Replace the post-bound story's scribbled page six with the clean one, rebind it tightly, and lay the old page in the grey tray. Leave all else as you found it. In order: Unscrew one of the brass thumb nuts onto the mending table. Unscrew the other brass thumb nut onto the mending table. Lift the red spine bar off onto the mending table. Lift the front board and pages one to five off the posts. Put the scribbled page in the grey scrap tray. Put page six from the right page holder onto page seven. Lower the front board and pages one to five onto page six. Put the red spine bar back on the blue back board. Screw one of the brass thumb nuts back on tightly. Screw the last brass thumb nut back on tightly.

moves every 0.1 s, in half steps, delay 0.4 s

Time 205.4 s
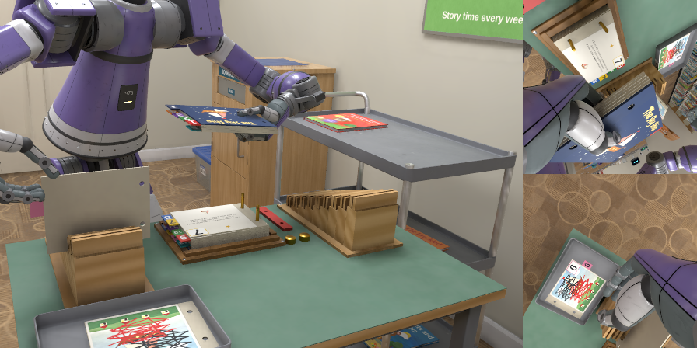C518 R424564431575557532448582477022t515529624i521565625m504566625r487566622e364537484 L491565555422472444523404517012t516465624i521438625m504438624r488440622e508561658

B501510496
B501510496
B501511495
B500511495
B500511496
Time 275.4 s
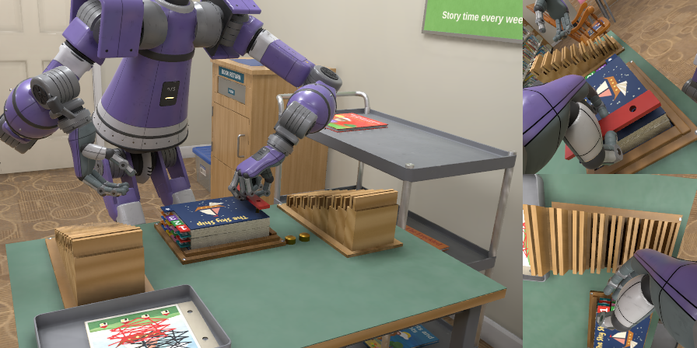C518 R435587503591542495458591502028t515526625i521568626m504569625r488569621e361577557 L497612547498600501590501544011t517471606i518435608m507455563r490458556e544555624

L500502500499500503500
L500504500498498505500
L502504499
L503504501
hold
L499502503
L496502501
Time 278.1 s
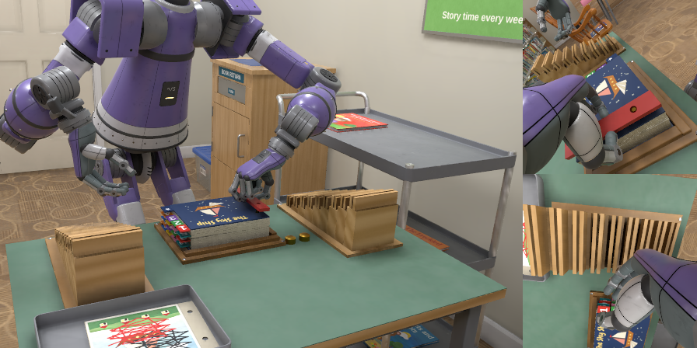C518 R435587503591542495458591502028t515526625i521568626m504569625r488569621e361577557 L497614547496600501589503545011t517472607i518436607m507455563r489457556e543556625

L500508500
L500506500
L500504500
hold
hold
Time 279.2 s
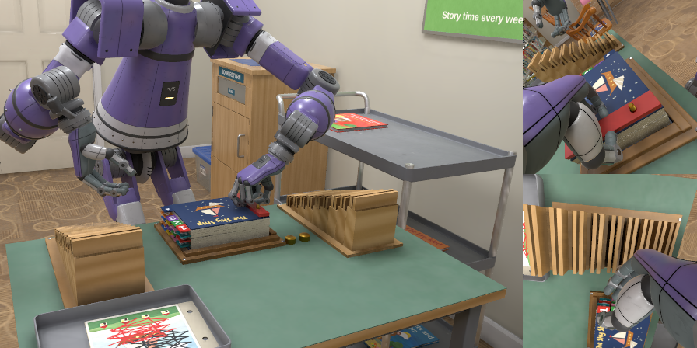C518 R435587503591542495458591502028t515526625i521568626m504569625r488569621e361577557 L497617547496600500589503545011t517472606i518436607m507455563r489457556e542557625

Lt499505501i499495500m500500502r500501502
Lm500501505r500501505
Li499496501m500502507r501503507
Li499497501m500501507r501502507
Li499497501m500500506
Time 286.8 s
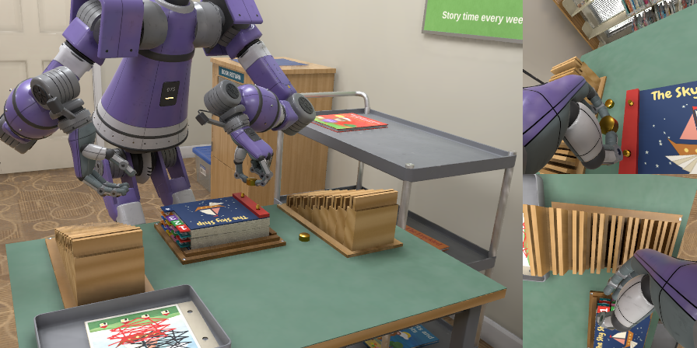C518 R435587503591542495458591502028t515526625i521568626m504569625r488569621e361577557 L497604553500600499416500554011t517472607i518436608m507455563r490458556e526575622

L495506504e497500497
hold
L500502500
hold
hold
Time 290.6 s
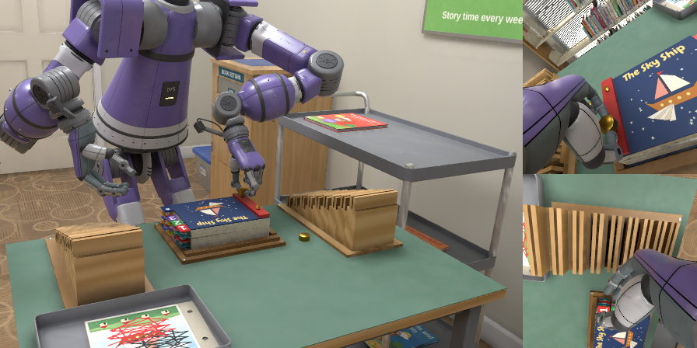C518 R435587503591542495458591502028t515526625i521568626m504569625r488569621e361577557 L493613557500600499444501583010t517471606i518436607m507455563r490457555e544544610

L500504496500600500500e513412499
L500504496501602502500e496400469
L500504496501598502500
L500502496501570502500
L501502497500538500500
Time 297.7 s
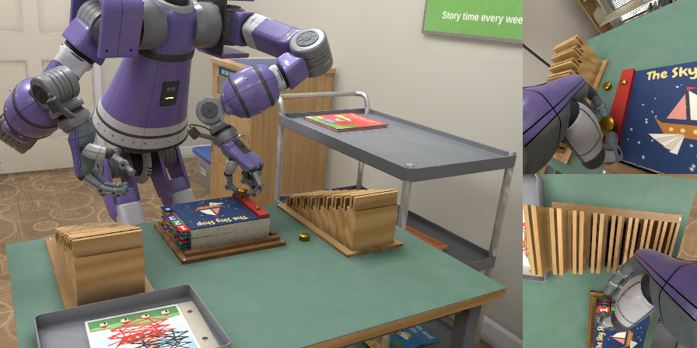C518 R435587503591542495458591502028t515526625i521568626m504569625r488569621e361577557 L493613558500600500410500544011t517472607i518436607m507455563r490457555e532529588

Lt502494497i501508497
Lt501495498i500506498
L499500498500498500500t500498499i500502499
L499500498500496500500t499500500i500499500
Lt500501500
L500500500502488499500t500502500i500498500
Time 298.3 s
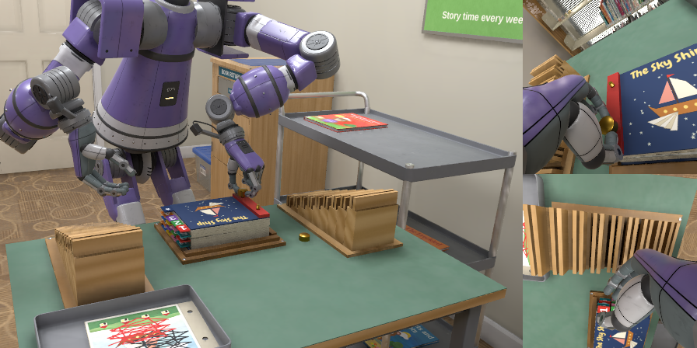C518 R435587503591542495458591502028t515526625i521568626m504569625r488569621e361577557 L493613557500600499428501569011t518472607i518436607m507455563r490457555e538530595

L500500500500448500500t500503500i500498500
L500500500500404500500t500505500i500496500
L498502501501384502500e454562476
L497502503501380502500t500502500m500500501r500500501e451518459
L497500503502380499500t500500499m500501505r500502505e454476450
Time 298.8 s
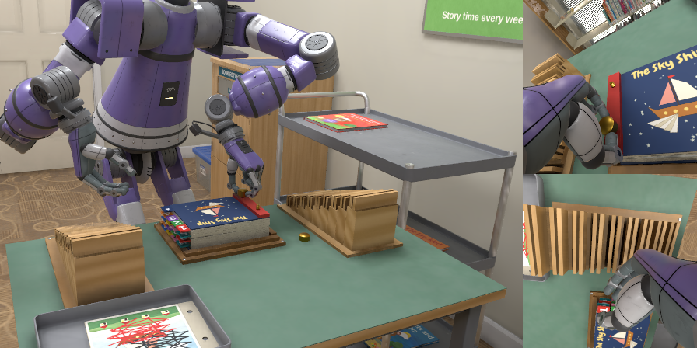C518 R435587503591542495458591502028t515526625i521568626m504569625r488569621e361577557 L493613557500600499424501565013t517473608i518435608m507455563r490457555e538531595

L497498499501380497500t500499499m500500506r500503506e463466457
L497498497499378498500i499499500m500500506r500503507e478488479
L497498499500382500500m500500506r500501506e496500495
L500500500501384502500t500499500
L499500498500382500500m500501503
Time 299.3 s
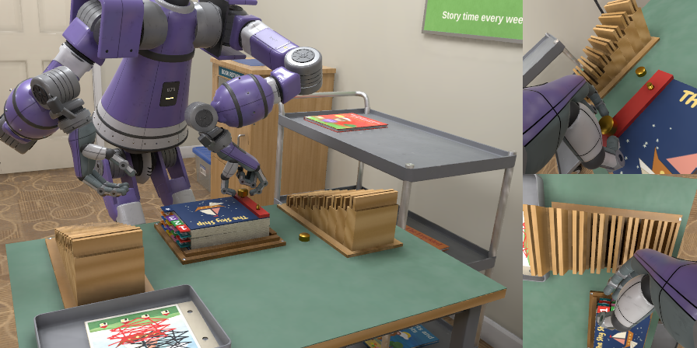C518 R435587503591542495458591502028t515526625i521568626m504569625r488569621e361577557 L493614558499600500404499472019t517478607i518431608m507456565r490457557e527539586

L499500498500382500500
L501500497498380501500e540516546
L502502499498382501500
L502500499500382500500e553524572
L502502499501382502500
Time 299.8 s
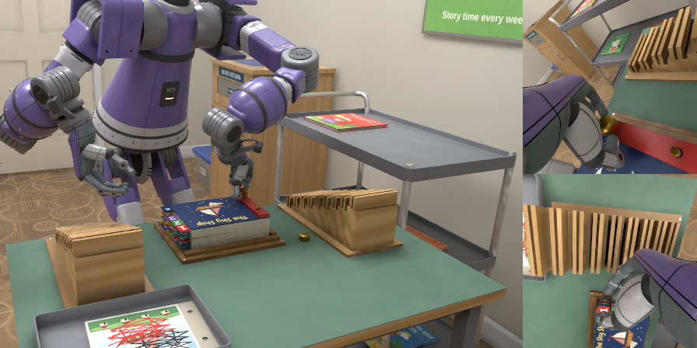C518 R435587503591542495458591502028t515526625i521568626m504569625r488569621e361577557 L492613557500600500482500402018t517476607i517430608m507456573r490460565e526540586

L502500499498380501500m500500501
L502500499497382499500
L502500499498388501500
L500500500499432503500
hold
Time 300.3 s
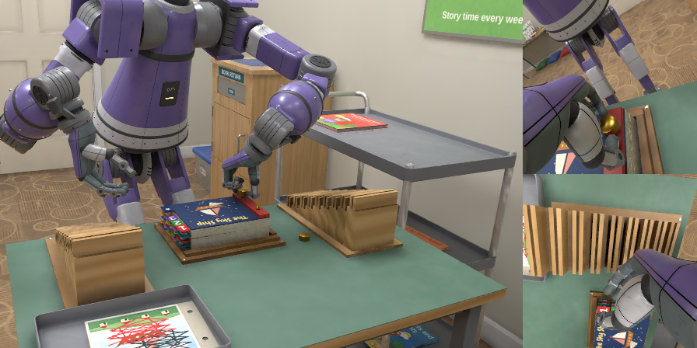C518 R435588503591542495458591502028t515526625i521568626m504569625r488569621e361577557 L492613557500600500581500441018t517476607i517430608m507457574r490460565e538545603

L498500501498498501500
hold
hold
Lt500497500i500503500
Lt500495500i500505500
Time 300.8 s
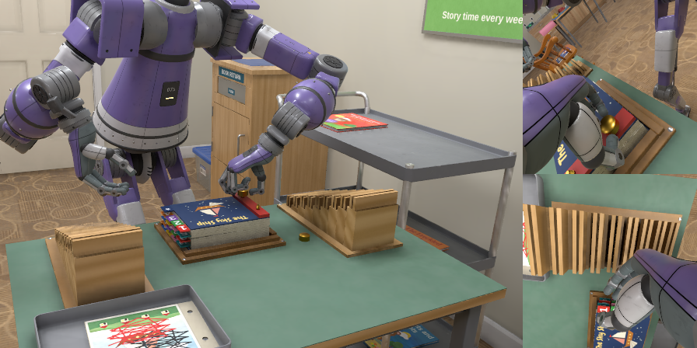C518 R435587503591542495458591502028t515526625i521568626m504569625r488569621e361577557 L492613556500600500599500512018t517476607i517430608m507457575r490460565e547547620

L500500500500502500500
L500500500500504500500t500500499i501505500
Lt500503499i501505500
L498500501499510498500t500501499i500501499
L500502500499550498500t500496499i500502498m500500498r500500499
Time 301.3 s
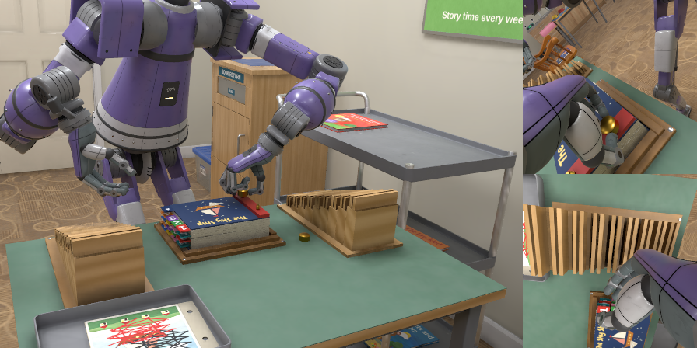C518 R435587503591542495458591502028t515526625i521568626m504569625r488569621e361577557 L492613557500600500599500511013t517473607i517433608m507457575r490460565e547547621

L500502500500594500500t501493498i501505497m500500497r500500497
L498500501502616499500t501495499i501505498m500500497
L498498501502620499500t500496499i501505498m500500497r500500497
L499498503502622499500i501506498m500500497r500500497
L499500503499620498500t499495498m500500497
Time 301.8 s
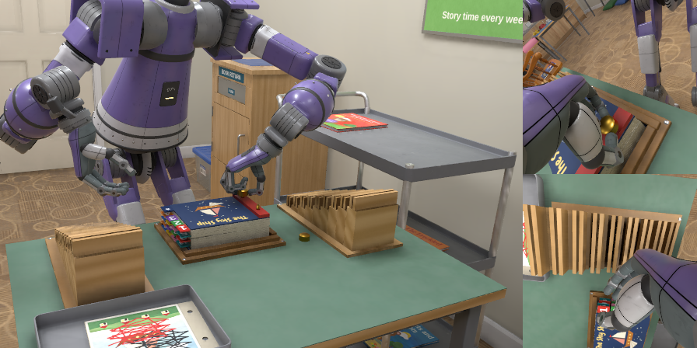C518 R435587503591542495458591502028t515526625i521568626m504569625r488569621e361577557 L492613557500600499599500485012t517473606i518436607m507457574r490460565e545547617

L501500502499618498500t500493497i502509497m500500497r500500497
L501500502499622498500m500500497r500499497
L503500501500620500500m500500497
L504500500500620500500m500500497r500499498e476466467
L504500499499618498500
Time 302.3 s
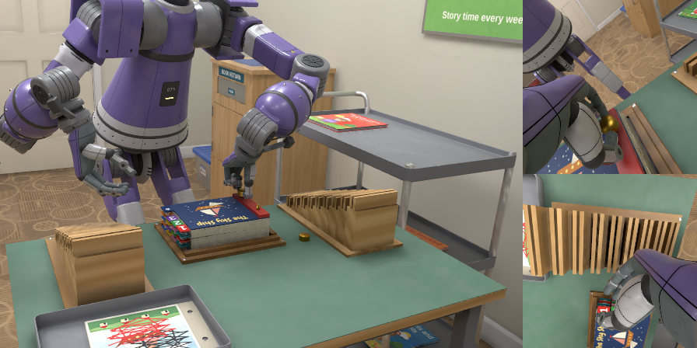C518 R435587503591542495458591502028t515526625i521568626m504569625r488569621e361577557 L492613557500600499531499405010t518471606i518436607m507457569r490460560e532544594

L504500499499618498500i501509496m500499498r500499499
L504500499500618500500
L505500496500620500500
L505500496501620502500m500499499r500499499e519456505
L505502496501618502500e542484530
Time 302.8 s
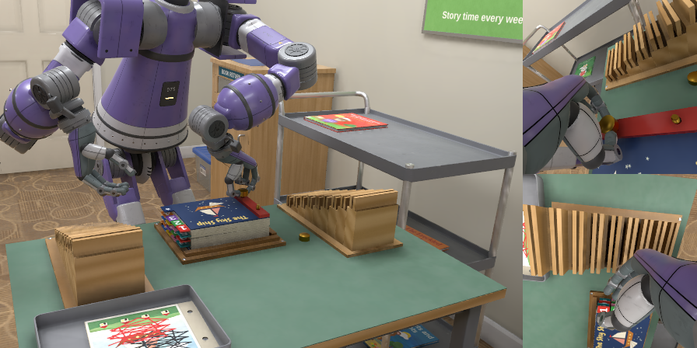C518 R435587503591542495458591502028t515526625i521568626m504569625r488569621e361577557 L492613558500600500429500430010t517471606i518435608m507457564r490459557e524537583

L503502497501620502500e565510560
L503502497501610502500e575524580
L501500497498568501500e550518560
L500500496498528501500
hold
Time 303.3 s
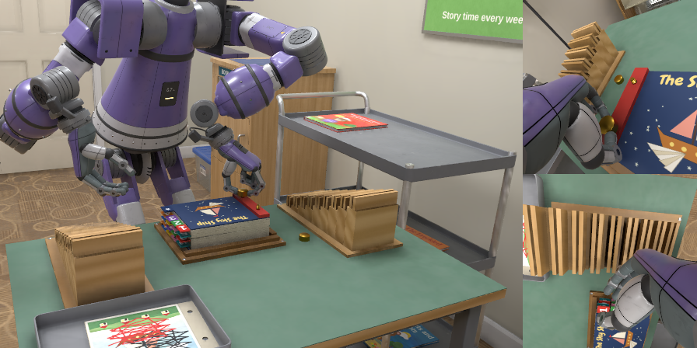C518 R435587503591542495458591502028t515526625i521568626m504569625r488569621e361577557 L493613558501600500406500533011t516471606i518436608m507455563r490457556e528528584

L499500496
L500500500500500500500
hold
hold
hold
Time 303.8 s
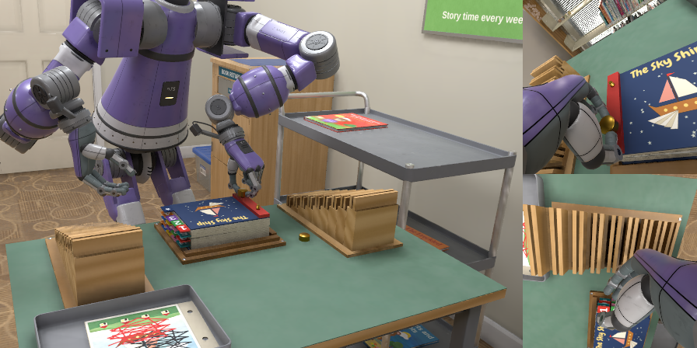C518 R435587503591542495458591502028t515526625i521568626m504569625r488569621e361577557 L493613558501600500428501569011t517471606i518436608m507455563r490457556e538531595

L499500498499496503500t501494498i501508497
L499500496499494503500t500498499i500503499
L499500496501494502500t500501500i500499500
L499502496501488502500
L499502498500448500500t500502500i500498500
L500500500500406500500t500503500i500497500
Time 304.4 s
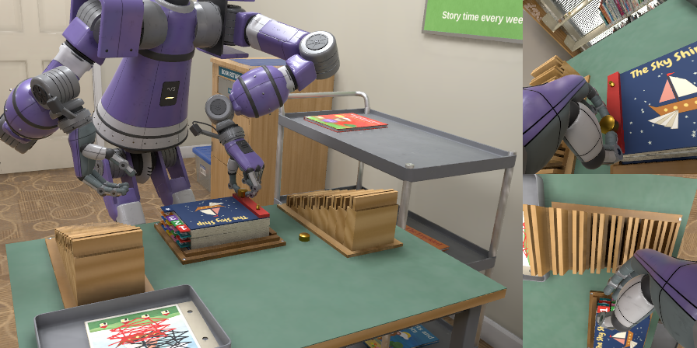C518 R435587503591542495458591502028t515526625i521568626m504569625r488569621e361577557 L493613558501600500427501569011t517471606i518436608m507455563r490457556e538531595

L498500501500384500500t500504500i499496500e451552468
L496502501500380500500t501504500i500497500e448508452
L496500501500378500500t501502500i500497500m500501502r500501502e452482450
L496498501500378500500t500500499i500499500m500501506r500501505e466478464
L496500500500380500500r500501505e479488480
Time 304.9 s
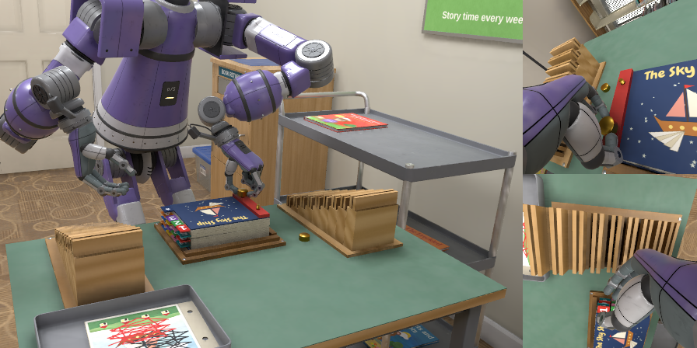C518 R435587503591542495458591502028t515526625i521568626m504569625r488569621e361577557 L493613557500600499407500538015t516474607i518434608m507455563r490457556e534538593

L497500499500380500500t500499500m500500506r500501505e493498494
L499500498501380502500t500499500m500500506r500501505
L499500498501380502500r500501505
L499500498500382500500
L499500498500380500500i500500499
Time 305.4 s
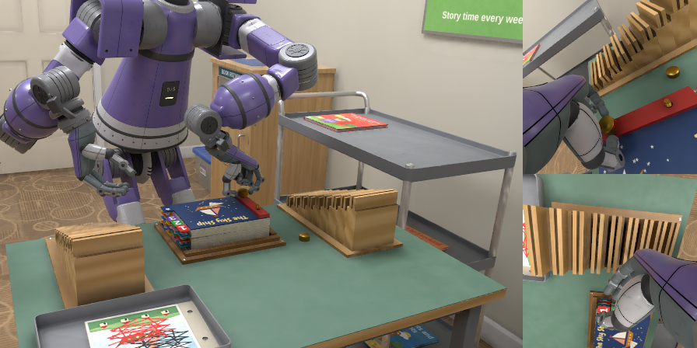C518 R435587503591542495458591502028t515526625i521568626m504569625r488569621e361577557 L492614558500600499425500433019t517477606i517430608m507456568r490458560e524537584

L500500500500380500500
L502502499498382501500
L502502499498380501500m500500501
L502500499498380501500
L502500499498384501500
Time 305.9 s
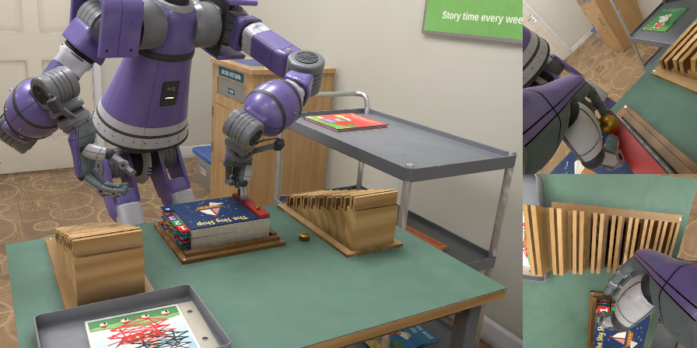C518 R435587503591542495458591502028t515526625i521568626m504569625r488569621e361577557 L492613557500600500527500404018t517476606i517430608m507456574r490459566e530542591

L502500499498392501500
L500498500499432503500
L498498501499474503500
hold
hold
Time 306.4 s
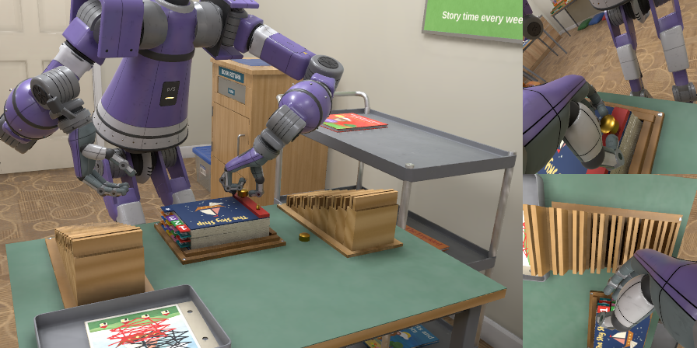C518 R435587503591542495458591502028t515526625i521568626m504569625r488569621e361577557 L492614557501600500598499482018t517476606i517430607m507456574r490459566e544546613

Lt500497500i500502500
Lt500495500i500504500
L500502500500504500500i500504500
Lt500502500i500504500
L498500501i500504501
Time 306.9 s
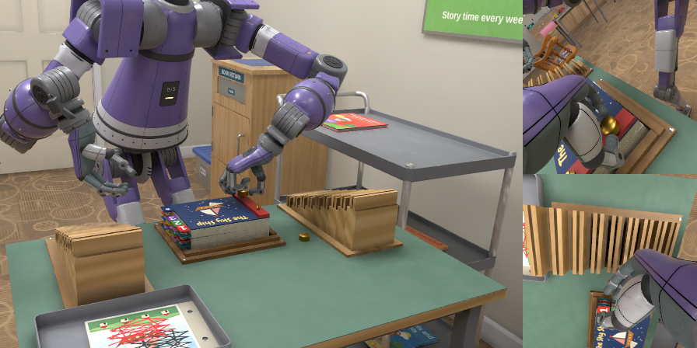C518 R435587503591542495458591502028t515526625i521568626m504569625r488569621e361577557 L492613556500600500599500512018t517476606i517430607m507456574r490459566e547547620

L498500501499510498500i500504501
L500500500499552498500i500505500
L500502500500594500500t500498500i500502499
L498500501502616499500t501495499i501504497m500500498r500500498
L501500502502618499500t501493498i502506496m500500497r500500497
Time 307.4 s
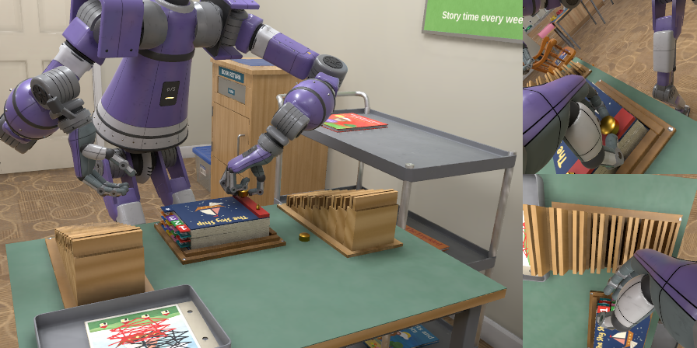C518 R435587503591542495458591502028t515526625i521568626m504569625r488569621e361577557 L492613557500600500600500509014t517475606i518436608m507456574r490459566e546547620

L501500502500620500500t500493498i501507496m500500497
L501498504499620498500t500494498i501508497m500500497r500500497
L503498503499618498500t500496499i501507498m500500497r500500497
L503498501502622499500t500497499i501506498m500500497
L503500501502620499500i502508497m500500497r500500497
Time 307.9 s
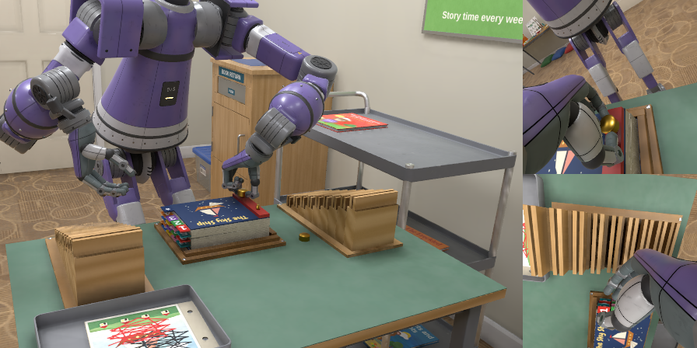C518 R435587503591542495458591502028t515526625i521568626m504569625r488569621e361577557 L492614557500600500577500436012t517473606i518436608m507456573r490459564e537546602

L504500500499618498500t501496498i502509496m500500497
L504500500500618500500i502510495m500500497r500499497
L504500499500620500500t501495497m500500497
L505500496500618500500m500500497r500499498e501452487
L505500496500620500500m500499498r500499498
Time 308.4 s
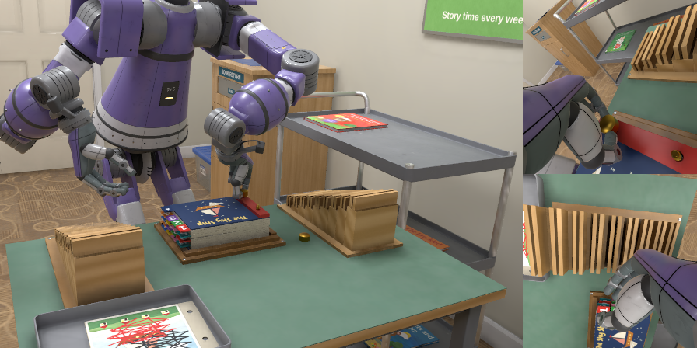C518 R435587503591542495458591502028t515526625i521568626m504569625r488569621e361577557 L492614558500600500466500406010t517471607i518436609m507456568r490459560e525541586

L505500496501620502500m500499498e519456505
L503500497501620502500e543484532
L502500495501620502500e565510560
L500500496499614503500e576522582
L500500496499570503500e552516561
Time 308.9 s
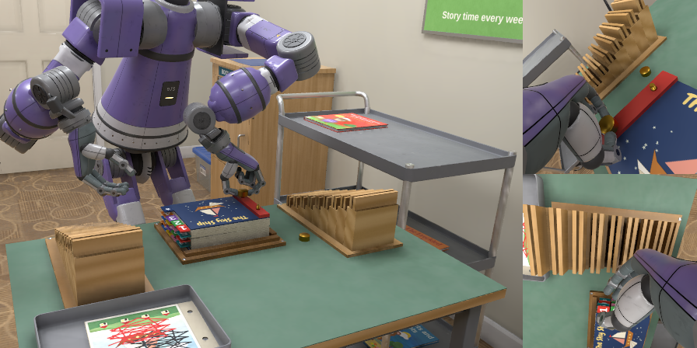C518 R435587503591542495458591502028t515526625i521568626m504569625r488569621e361577557 L492614558501600500401501489011t516471606i518436609m507455563r490458556e524530582

L499500496499528503500
hold
hold
L497500497499498503500t501495498i501507497r500499500
L497500499499496503500t500498499i500502499r500499500
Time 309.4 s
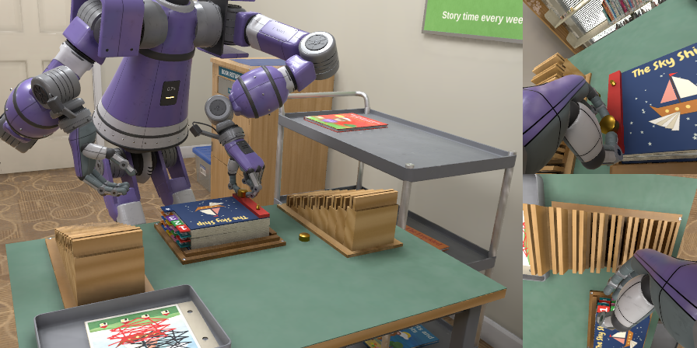C518 R435587503591542495458591502028t515526625i521568626m504569625r488569621e361577558 L493614558501600500426501567011t517472607i518437608m507455562r490458556e538531595

L497500499499494503500t500501500i500499500r500501500
L497500499499486503500t500502500i500499500r500501500
L497500499499448503500t500503500i500498500
L497502499499404503500t500503500i500498500
L496502501501384502500t500505500i500494499m500501502r500500502e451554468
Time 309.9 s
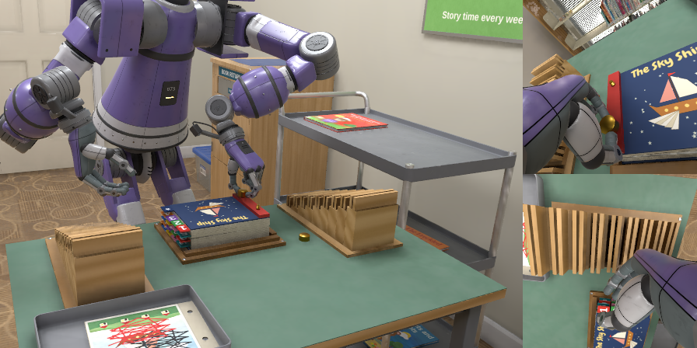C518 R435587503591542495458591502028t515526625i521568626m504569625r488569621e361577558 L493614558501600500427501568011t517472607i517436609m507455562r490457556e538531596

L495502504501380502500t500504499i499496499m500501506r500501505e449508454
L494500502500378500500t500501499r500502507e453476448
L496498500500380500500t500498500m500500506r500502506e465474462
L496500500500380500500m499500506r500501505e483492483
L497500499498380501500e497502497
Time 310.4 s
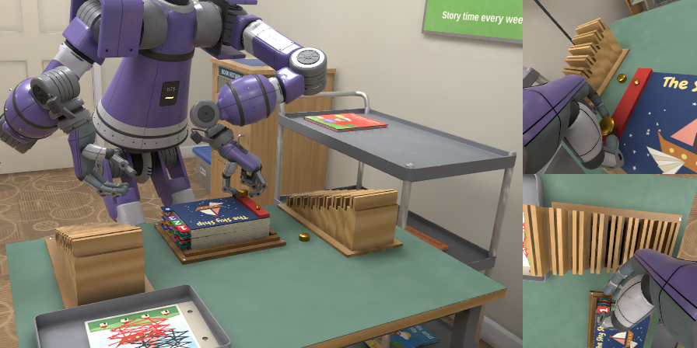C518 R435587503591542495458591502028t515526625i521568626m504569625r488569621e361577557 L493614558500600500400500505019t516477607i517431608m507455563r490458557e531540592

L497502499499382503500m500500503r500500502
L499500498499382503500m500500502
L499500498500382500500
L499500498500382500500
L501500497500380500500
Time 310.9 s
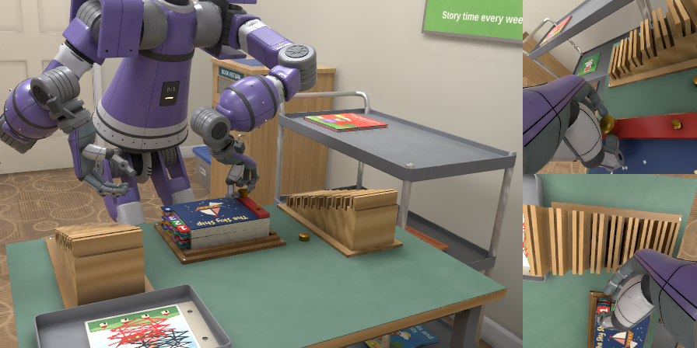C518 R435587503591542495458591502028t515526625i521568626m504569625r488569621e361577557 L492614558501600499451500413018t517476607i517430608m506456573r490460565e524537584

L502500499498382501500
L502502499498382501500
L502502499498380501500
L502500499498384501500
L502500499498388501500
